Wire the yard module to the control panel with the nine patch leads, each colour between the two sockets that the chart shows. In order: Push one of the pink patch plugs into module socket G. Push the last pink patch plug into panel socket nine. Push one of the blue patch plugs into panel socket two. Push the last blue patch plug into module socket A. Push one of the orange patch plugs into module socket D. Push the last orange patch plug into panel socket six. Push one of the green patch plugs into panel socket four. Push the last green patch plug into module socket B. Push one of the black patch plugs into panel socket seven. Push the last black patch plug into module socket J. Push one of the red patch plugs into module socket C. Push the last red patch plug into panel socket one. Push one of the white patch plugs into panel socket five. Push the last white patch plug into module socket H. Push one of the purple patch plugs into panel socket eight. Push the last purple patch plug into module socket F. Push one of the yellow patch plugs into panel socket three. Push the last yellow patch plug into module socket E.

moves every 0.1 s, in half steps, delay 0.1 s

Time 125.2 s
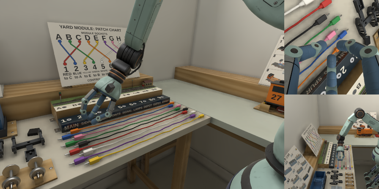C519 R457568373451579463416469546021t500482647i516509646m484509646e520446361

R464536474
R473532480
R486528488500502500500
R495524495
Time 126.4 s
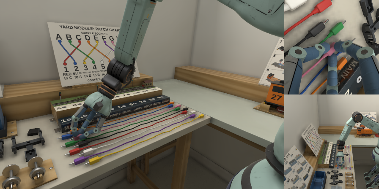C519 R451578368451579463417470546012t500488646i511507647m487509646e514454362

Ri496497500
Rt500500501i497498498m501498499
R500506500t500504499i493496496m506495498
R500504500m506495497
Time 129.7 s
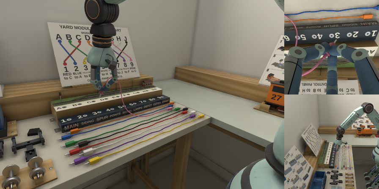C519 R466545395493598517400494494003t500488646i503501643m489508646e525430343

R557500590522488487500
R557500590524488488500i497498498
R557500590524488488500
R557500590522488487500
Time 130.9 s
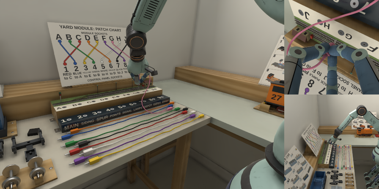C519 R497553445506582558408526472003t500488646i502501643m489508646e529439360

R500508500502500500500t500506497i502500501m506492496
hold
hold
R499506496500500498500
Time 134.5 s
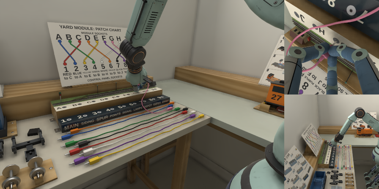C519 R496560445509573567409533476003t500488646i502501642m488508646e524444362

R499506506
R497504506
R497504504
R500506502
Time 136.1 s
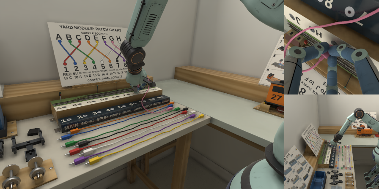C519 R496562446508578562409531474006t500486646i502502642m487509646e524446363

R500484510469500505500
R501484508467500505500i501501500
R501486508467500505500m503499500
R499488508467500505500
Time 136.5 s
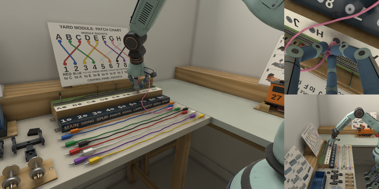C519 R497559447506591541408521468010t500485645i505504643m485509645e528445366

R501488508467500505500i500499500
R501488508465498505500
R501488508465498505500t500503501i507503503m501498501
R501492506467500505500
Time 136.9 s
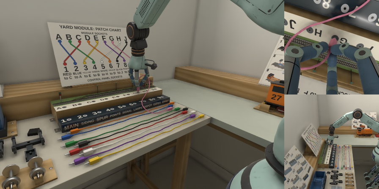C519 R496556449503598518407509463008t500485645i506504643m488508645e530449371

R499496504469500505500t500503501i505503503m502498501
R502500502481500503500t500501500i502501501m501499500
R500504500t500503499i496498499m504498498
R500506498t500501500i497498500m502499500
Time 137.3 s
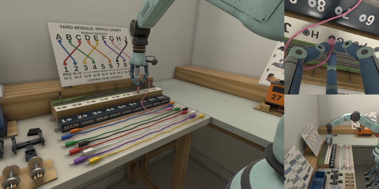C519 R496556449500600500407500463008t500489646i511506646m490506646e531458377

R500510498t500504498i496498498m504497498
R502514500t500508496i492495495m509494495
R500516500t500506497i494497496m507496496
R500520498t500507497i493496496m509495495
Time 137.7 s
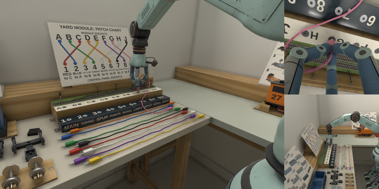C519 R496557449500600501407500463003t500491645i508504644m491505645e531458377

R503524496t500508496i492495495m510494494
R503524496t500509496i491495494m512493493
R500520498t500509495i489494493m513492492
Rt500510495m514492492
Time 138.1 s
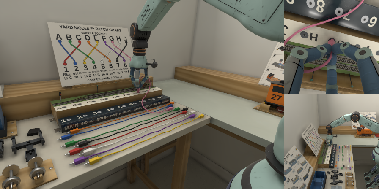C519 R496558449500600501407500463002t500492645i507504644m491505645e531459378

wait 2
R500506498t500508496i490494494m512493493
R500496498t500501499i497498498m504497497
R500488498t500492501i506503501m496502500
R500478498t500490501i509505502m493504501
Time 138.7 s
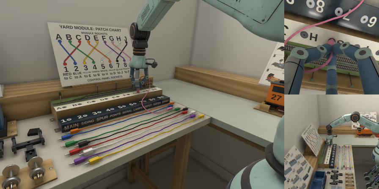C519 R496558449500600500407500463002t500492645i507505644m491505645e531459378

R502460498503498496500t500490502i509505503m491505503
R505446495505496493500t500495501i505503502m495503502
R512444486508494485500t500499501
R522452477511492479500
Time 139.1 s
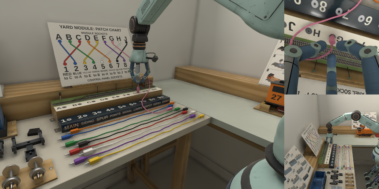C519 R497549448504600503408505461021t500481647i516509647m484509647e531451373

R529476470514490474500t500501500
R533496467514488472500
R536506465515488470500
R538510463515488470500
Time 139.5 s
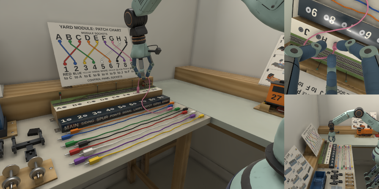C519 R505544441522596515415526455021t500482647i516509647m484509647e530443365

R540512462514488472500
R541516460514490472500
R543532458512490474500
R543550458512492477500
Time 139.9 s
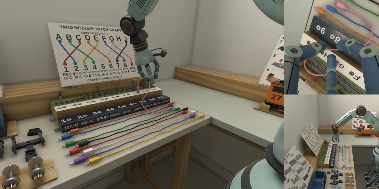C519 R513546434537589527425546453021t500482647i516509647m484509647e529439360

R540564464509494483500
R535570469506496487500
R526560476503496490500
R519542483503498494500
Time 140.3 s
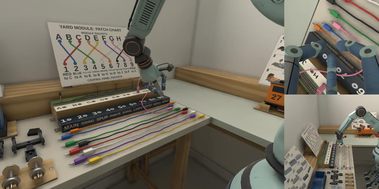C519 R523561426548580535435560453021t500482647i516509647m484509647e525443362

R510522489
R503508496500500498500
hold
hold
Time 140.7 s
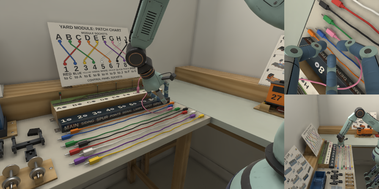C519 R525565424549579537437562453021t500482647i516509647m484509647e524444362

R513510510500498500500
R527524520
R538534526500496500500
R540536528
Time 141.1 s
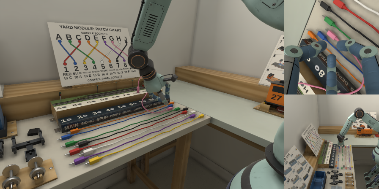C519 R528568426549579537437562452021t500482647i516509647m484509647e525446364

R529532521500498500500
R516526513500498500500
R507524505
R502522502
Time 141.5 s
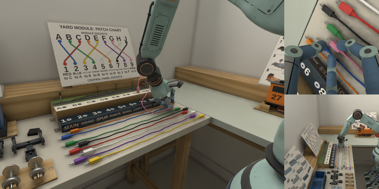C519 R534575431549579538439562451021t500482647i516509647m484509647e527451370

R500518500
R500510500t500505500i496497500m505497500
R500506500
Rt500505500i495499500
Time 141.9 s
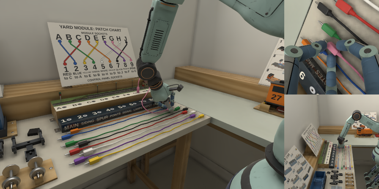C519 R534578431549579538439562451016t500484647i515507646m486507647e526453371

R502504500t500505500i497500500m505498500
Rt500505500i500502500m500501500
Rt500505500i500502500
Rt500502499i496500499m505499499
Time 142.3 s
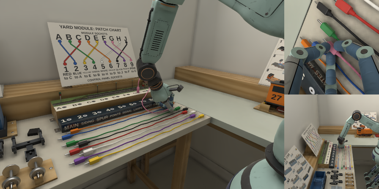C519 R534578431548579538439562451009t500490647i513506647m488505647e526453371

Rt500505497i491497497m510496496
Rt500505497
Rt500506497i490496496m511496495
R500492500t500507496i489496494m511495494
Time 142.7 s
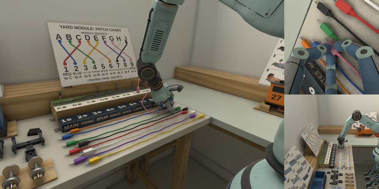C519 R534578431549579538439562451007t500491646i512505647m489504647e526453371

R500476500i488495494m513495493
R500466502500500502500t500506497i487495493m514494493
R500468502499502506500t500506497i486495493m515494492
R501470504496508514500
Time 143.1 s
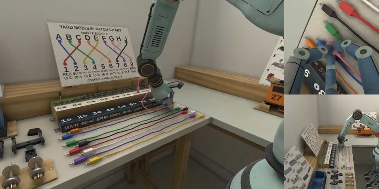C519 R534573432548579538438561451004t500495644i512504646m489504647e528448369

R503470507492512523500
R501466508491514529500
R500462510491514531500
R500462510491514533500
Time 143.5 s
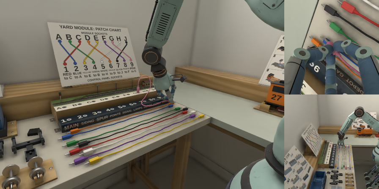C519 R534567433536589530424546454003t500495644i512504646m489504647e536441366

R502462510491516533500
R502462510491516533500
R501464508493514531500
R501470508494512527500
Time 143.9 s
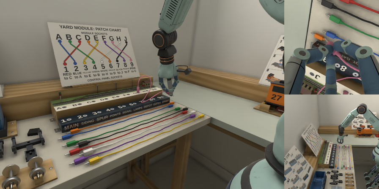C519 R534559435516597521410523462003t500495644i512504646m489504647e544435364

R501476508494510523500
R499484504496506514500
R500494500
R500500500500500502500
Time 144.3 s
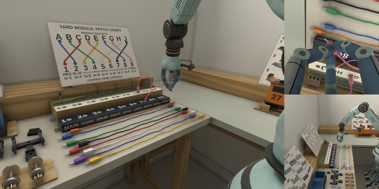C519 R533554436504598517406509467003t500495644i512504646m489504647e547433363

hold
hold
hold
hold
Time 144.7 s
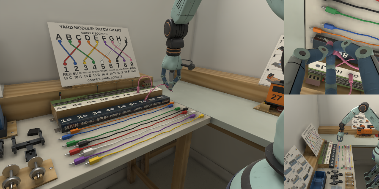C519 R533554436503598517406509467003t500495644i512504646m489504647e547433363

R500500498
hold
R500500498
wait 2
R501498506497504508500
R502494514495508517500
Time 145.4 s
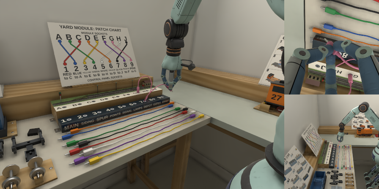C519 R534554435503598517406509467003t500495644i512504646m489504647e547433363

R501490518494510525500
R501488522493512529500
R502488525493514533500
R502486527493516535500
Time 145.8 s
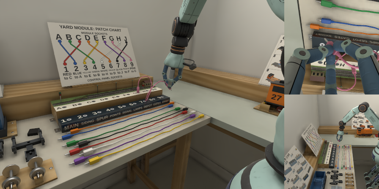C519 R533552439488598513404491474003t500495644i512504646m489504647e552434365

R500486526493516533500
R500488524493514533500
R501490522493514535500
R503490523493514535500
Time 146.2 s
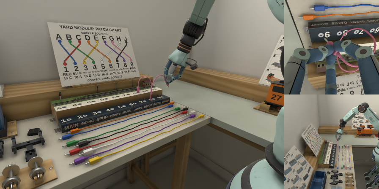C519 R532549445461592510408463488003t500495644i512504646m489504647e559438371

R503494521493514533500
R501500520493514533500
R501514520493514533500
R500528524493514531500
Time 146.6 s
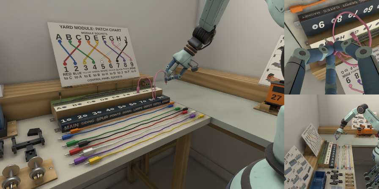C519 R532548449443582510418443499003t500495644i512504646m489504647e563442375

R501550520494510523500
R500564512498506514500
R499560504499504508500
R500544500
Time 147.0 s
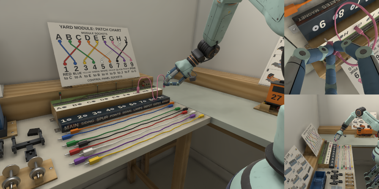C519 R532557454431571511429430508003t500495644i512504646m489504647e568453383

R500524498
hold
R500500500
hold
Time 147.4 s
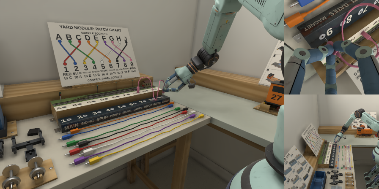C519 R532563453430570512430429508003t500495644i512504646m489504647e568457386

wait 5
R500504502
R499510504
R497512504502500500500
R497508504
